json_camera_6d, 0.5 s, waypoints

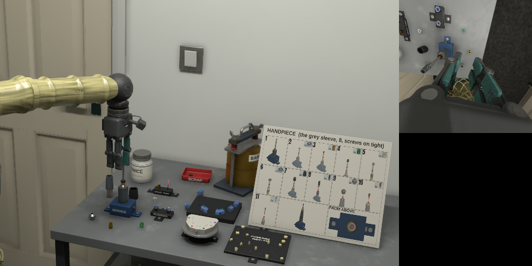R -249 85 1713, -5 94 34, -44 28 -85, 27. Base. Camera 896, 5 -94 -34
{"arm": {"position": [-0.249, 0.085, 1.713], "rotation": [0.899, 0.187, -0.397, -0.436, 0.282, -0.855], "gripper": 0.027}, "base": [0.000, 0.000, 0.000]}

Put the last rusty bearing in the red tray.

{"arm": {"position": [-0.229, 0.049, 1.783], "rotation": [0.899, 0.187, -0.396, -0.435, 0.279, -0.856], "gripper": 0.028}, "base": [0.000, 0.000, -0.001]}
